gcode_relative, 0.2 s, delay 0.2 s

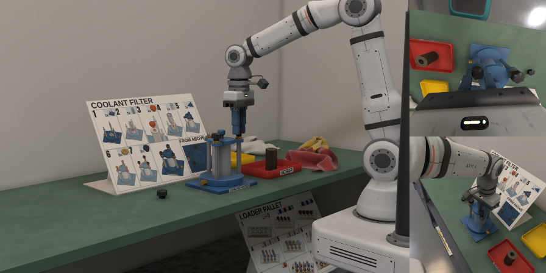R 474 136 171, 0 1 -100, -22 97 1, 25. Camera -603 1277 401, 72 -67 -16, -68 -73 -1

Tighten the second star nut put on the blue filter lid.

G91 G1 X-0.1 Y0.0 Z0.0 A-0.1 B-0.4 C-25.0 S20.3
